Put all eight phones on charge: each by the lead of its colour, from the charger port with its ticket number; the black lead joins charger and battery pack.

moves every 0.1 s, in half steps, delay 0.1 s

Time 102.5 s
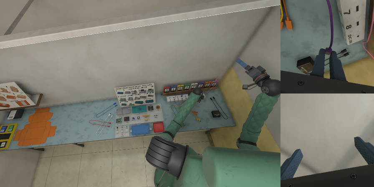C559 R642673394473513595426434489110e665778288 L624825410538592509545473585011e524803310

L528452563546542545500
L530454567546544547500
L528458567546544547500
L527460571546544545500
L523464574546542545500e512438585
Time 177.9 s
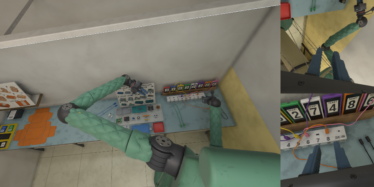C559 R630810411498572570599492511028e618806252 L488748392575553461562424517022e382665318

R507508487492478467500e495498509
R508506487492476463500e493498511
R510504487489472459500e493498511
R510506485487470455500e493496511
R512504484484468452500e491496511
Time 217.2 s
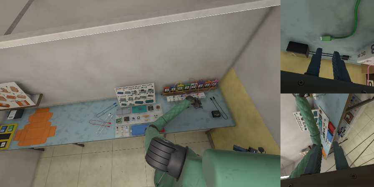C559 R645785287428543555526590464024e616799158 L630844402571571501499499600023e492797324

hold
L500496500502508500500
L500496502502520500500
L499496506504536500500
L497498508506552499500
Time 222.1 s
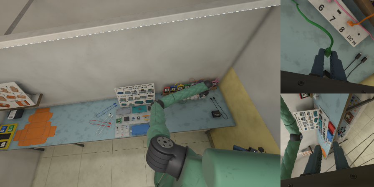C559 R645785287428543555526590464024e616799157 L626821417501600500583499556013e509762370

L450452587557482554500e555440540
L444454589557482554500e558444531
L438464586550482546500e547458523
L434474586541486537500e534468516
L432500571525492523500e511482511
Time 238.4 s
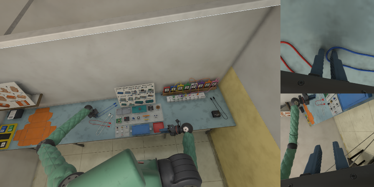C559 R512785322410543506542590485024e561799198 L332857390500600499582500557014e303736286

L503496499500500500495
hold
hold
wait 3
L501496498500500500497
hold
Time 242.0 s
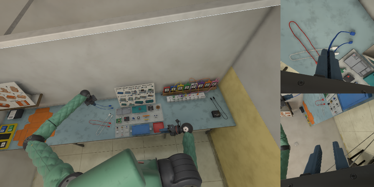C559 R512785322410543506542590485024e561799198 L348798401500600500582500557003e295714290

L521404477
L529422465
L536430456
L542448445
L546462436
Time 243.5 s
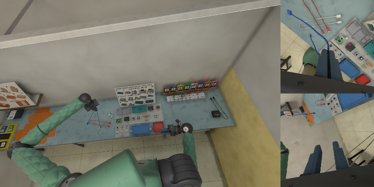C559 R512785322410543506542590485024e561799198 L371767370500600500582500557003e286704278

hold
hold
hold
hold
hold
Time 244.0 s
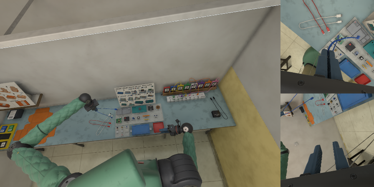C559 R512785322410543506542590485024e561799198 L371767370500600499582500557003e286704278

B501496496
B502488487
B504478477
B506468468
B507459459
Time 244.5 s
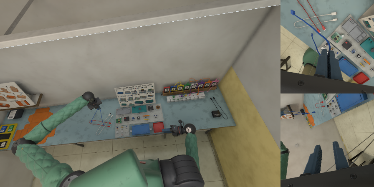C559 R520784322410543509542590484024e565799197 L381767375501600500584499554003e294704287

B507452451
B508447446
B509441440
B509439438
B509437436
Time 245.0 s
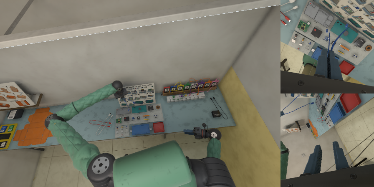C559 R566785318413543526537590476024e586799186 L440767396500600499593500537003e336704326

B509438436
B509441439
B508443442
B507449448
B507455455
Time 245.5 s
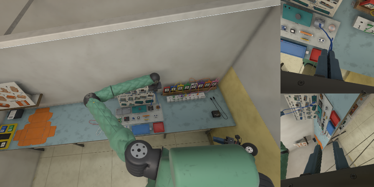C559 R618785301422543545531590468024e606799169 L513767407500600499599500515003e395704361

B506464463
B505473472
B503483483
hold
hold
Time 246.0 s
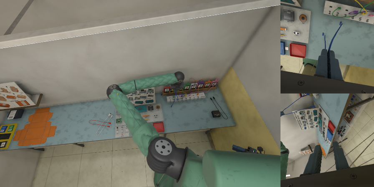C559 R645785287428543555526590465024e616799157 L554767405499600500600501502003e430704374

hold
hold
hold
hold
hold
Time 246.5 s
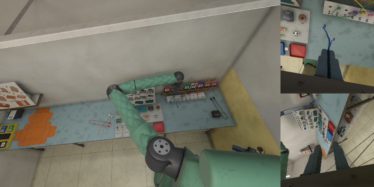C559 R643785287428543555527590465024e617799157 L553767405500600499600500502003e431704375

hold
hold
hold
hold
L504496498
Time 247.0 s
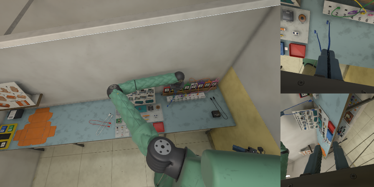C559 R644785287428543555527590465024e617799157 L553767405500600499600500502003e431704374

hold
hold
L504496498
L506496497
L512498501500498500500
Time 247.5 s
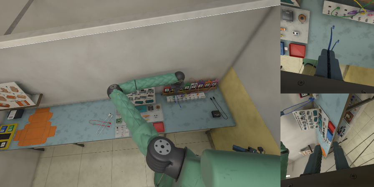C559 R644785287428543555527590465024e617799157 L554767405500600499600500502003e432704375

L521498504500496500500
L535500506500492500500
L547500509502486500500
L558502512502482500500
L570502514500478500500
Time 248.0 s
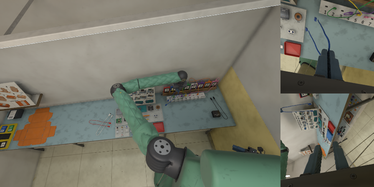C559 R644785287428543555527590465024e617799157 L559768407500600499600500507003e438706378

L580506517500474500500
L591508518502472500500e595522536
L597514519502472500500e600524533
L603522519500470500500e608528530
L590530512500472500500
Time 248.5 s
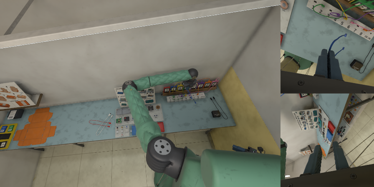C559 R644785287428543555527590465024e616799157 L583771413500600499595500532003e460712387

L575534506502474500500
L554538496502478500500
R500498496 L533540486502484500500
L510542479502488498500
L489548471500492498500
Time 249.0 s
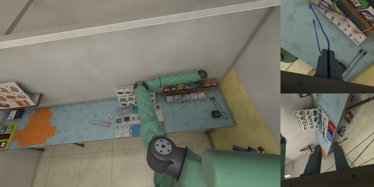C559 R644785287428543555527590465024e616799157 L601781414499600499585501552003e478720390

L468554461e474522485
L451556457
L432558449
L419560445
L415560443
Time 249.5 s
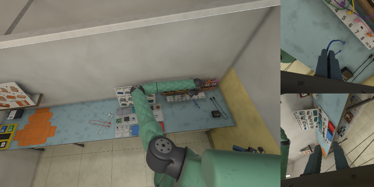C559 R644785287428543555527590465024e616799157 L591797404500600499583500555003e467727384

L417562443e432512467
L419568445e436508469
L424572446
L426576448
L428578450
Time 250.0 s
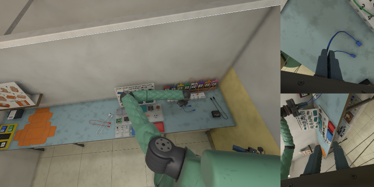C559 R644785287428543555527590465024e617799157 L571813390500600499583500555003e447730374

L426582450
L430580451e458512466
L437576455e467510472
L445566462
L450562465
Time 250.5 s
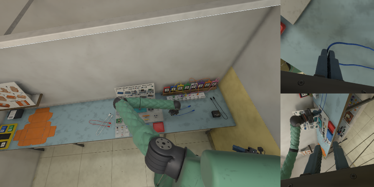C559 R644785287428543555527590465024e617799157 L551835377500600499583500555003e434734365

L456552469
L465542474
L472536479
L480528482
L487518487
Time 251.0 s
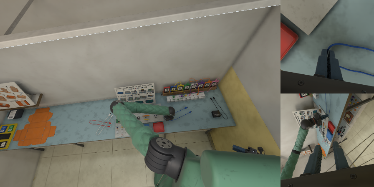C559 R644785287428543555527590465024e617799157 L539851369500600499583500555003e429737358

L491510493
L495504494
hold
hold
hold
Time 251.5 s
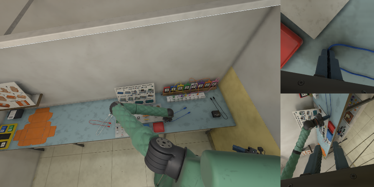C559 R644785287428543555527590465024e617799157 L536855367500600499583500555003e428738357

hold
hold
L504498498e509498507
hold
L504496500
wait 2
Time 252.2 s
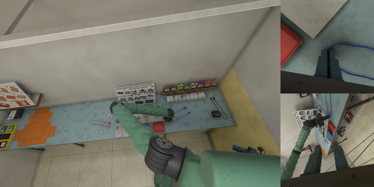C559 R644785287428543555527590465024e617799157 L537855367500600499583500555003e428737358

hold
L500498498502500500519
hold
hold
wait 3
L502486498
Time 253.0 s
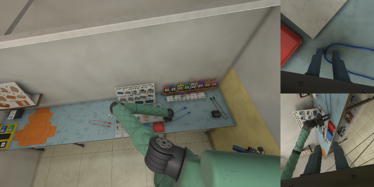C559 R644785287428543555527590465024e617799157 L537855367500600500583500555022e428737358

L502470498
L500448500
L502428502
L503410508e483458512
L503398512
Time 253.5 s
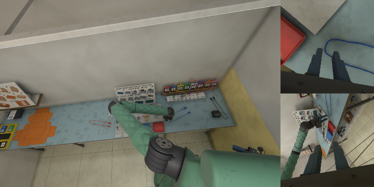C559 R644785287428543555527590465024e617799157 L537845368500600500583500555022e425733358

L506396517
L508398521
L507412525
L507424527
L506448519e504476514
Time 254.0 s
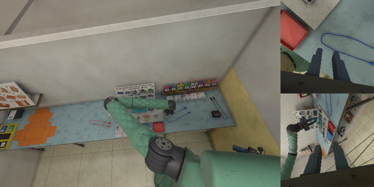C559 R644785287428543555527590465024e617799157 L538819374500600500583500555022e421722360

L506466513e505484511
L503482506
hold
hold
hold
L502498498
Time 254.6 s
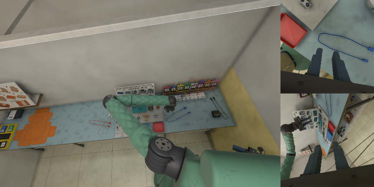C559 R644785287428543555527590465024e617799157 L539811377500600500583500555022e420718361

L506498497500498500500
L514498498500496498500
L522496500502496496500e510516501
L530496499501496494500e512524499
L538496498501492490500e514528498
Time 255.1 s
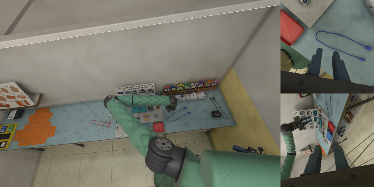C559 R644785287428543555527590465024e617799157 L542811377502600500582499557022e422720362

L546496499501490488500e518532500
L552494500503488488500e520540498
L558494500500486486500e521546494
L564494499500484482500e523550491
L564492501500482482500e523552489
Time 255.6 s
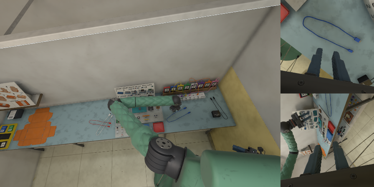C559 R644785287428543555527590465024e617799157 L556810378514599501574489566022e426729361

L566490501500482480500e527558485
L568486500498480478500e526562479
L567486503498476478500e527566473
L565486505495472476500e527568469
L559486506495472476500e524568465
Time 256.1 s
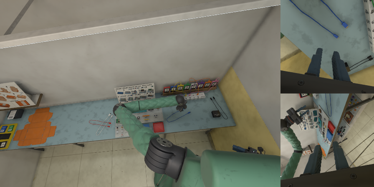C559 R644785287428543555527590465024e617799157 L574808379532595504556478580022e432745356

L553486510493470477500e524570459
L546486513491470477500e523570453
L540488516491468477500e522568447
L532490517491466477500e522566445
L520490520490466479500e520562443
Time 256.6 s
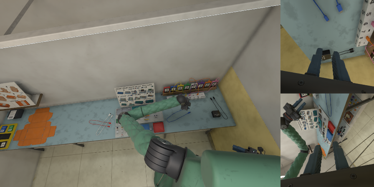C559 R644785287428543555527590465024e617799157 L587805383550586508526476594022e438763344

L510494521490468481500e518558442
L504496522490468481500e517554440
L498500522490468481500e515552438
L490502523490470483500e513546440
L485506524490470485500e513542440
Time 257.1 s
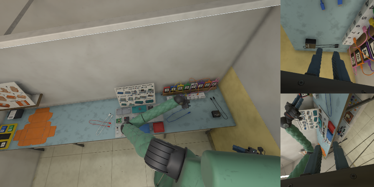C559 R644785287428543555527590465024e617799157 L588805390562577516493485599022e442778328

L482508520491472487500e512536444
L480508518491474489500e511530451
L478508517493478491500e511526455
L477508515493480493500e508522461
L481508510495484494500e506518467
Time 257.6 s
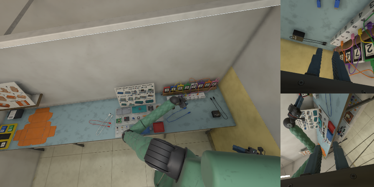C559 R644785287428543555527590465024e617799158 L582807396565572525468496595022e444787313

L485504508498488496500e505514475
L488502503498490496500e506510481
L492500501498494498500e505506489
L498500498
hold
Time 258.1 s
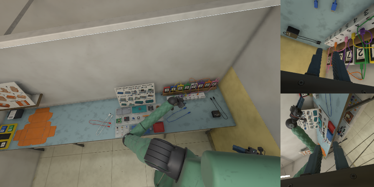C559 R644785287428543555527590465024e617799158 L579809398565571528460500592022e445790306

hold
hold
L500508498e511508491
L500522498500500500505e521520475
L500546496e541538451
L500568498e563550429
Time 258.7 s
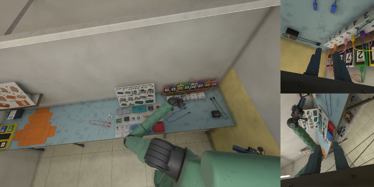C559 R644785287428543555527590465024e617799158 L579813398565571528460500592027e447792304

L502590498e577554415
L502596498e558536439
L500594496
L498582498
L498558498
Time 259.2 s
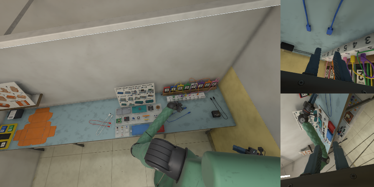C559 R644785287428543555527590465024e617799158 L579837397565571528460500592027e461802288

L498532498
L500512498
hold
hold
hold
L508502503
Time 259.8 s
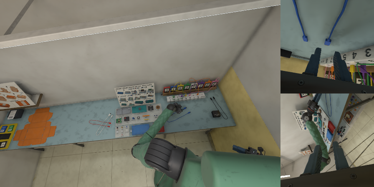C559 R644785287428543555527590465024e617799158 L579844397565571528460500592027e462803286

L519508508
L532518513
L538528516502500500500e535506522
L532532513
L521532508
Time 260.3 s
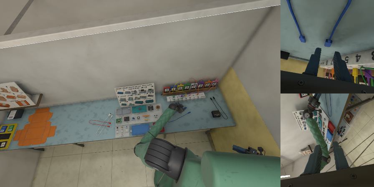C559 R644785287428543555527590465024e617799158 L585848400565571528460500592027e468804289

L510522503
L504514500
L500506498
hold
hold
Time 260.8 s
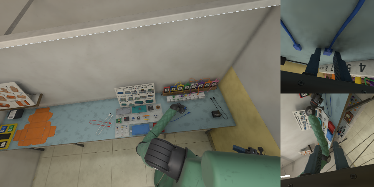C559 R644785287428543555527590465024e617799158 L588855402565571529460500592027e472805290

L498498500500500500473
hold
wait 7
L498498498
hold
hold
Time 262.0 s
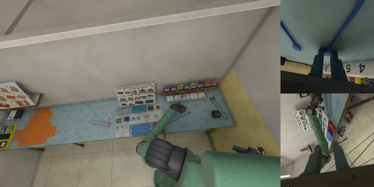C559 R644785287428543555527590465024e617799158 L588855402565571529460500592015e472805290

hold
L498484500
L496468500500502500500
L490450503505508508500
L481434506512516517500
L471436511520530532500e453468570
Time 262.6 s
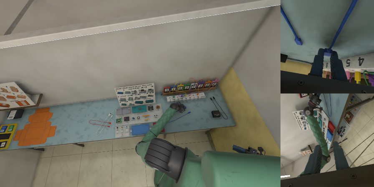C559 R644785287428543555527590465024e617799158 L587849402564572528462497593015e470804291

L464444516527544545500e442454597
L458456519530550551500e445448603
L454464519532550553500e450444596
L452472519532552555500e456442589
L450476522532552555500e461442583
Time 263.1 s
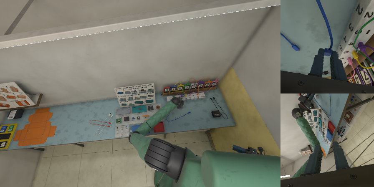C559 R644785287428543555527590465024e617799158 L577836407542586528506467594015e456792313

L448480522532552555500e464444574
L446482522534552555500e465444566
L446488522534552555500e468446556
L446490522534552555500e469448550
L446494522532550555500e470452542
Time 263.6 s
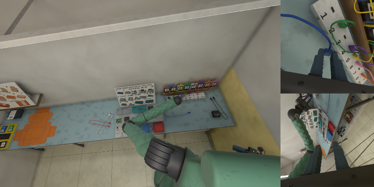C559 R644785287428543555527590465024e617799157 L563832413513589543567460563015e444777331

L448500522532550555500e474456535
L460518523532548553500e485468526
L471536527529544547500e496482521
L485536546522532534500e510492521
L493526561512518519500e521496522
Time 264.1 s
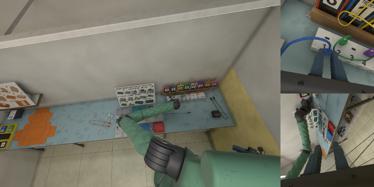C559 R644785287428543555527590465024e617799157 L551835419497576564597488519015e438767340

L498512555505508508500
L500502534
L500496516
hold
hold
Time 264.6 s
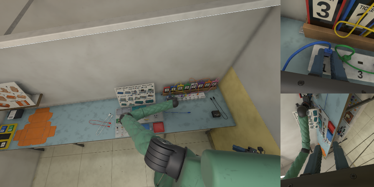C559 R644785287428543554527590465024e617799157 L549840432496571571600500506015e441766343

hold
hold
hold
L504496498
hold
hold
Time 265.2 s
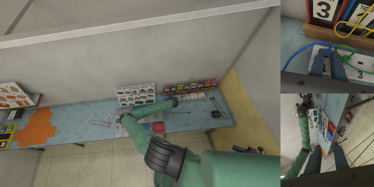C559 R644785287428543555527590465024e617799157 L550840432496571571600499506015e442766343

hold
L502500498502500502500
hold
L502502496502500502500
L502502498
L502506498
